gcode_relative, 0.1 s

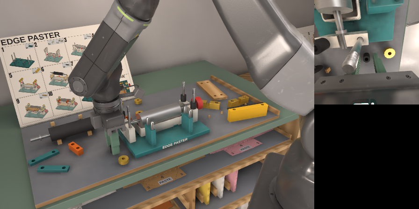R 548 0 853, 0 0 -100, -84 55 0, 32. Base. Camera 122 483 1319, 44 -76 -48, -87 -49 -4

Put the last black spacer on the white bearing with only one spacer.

G4 P0
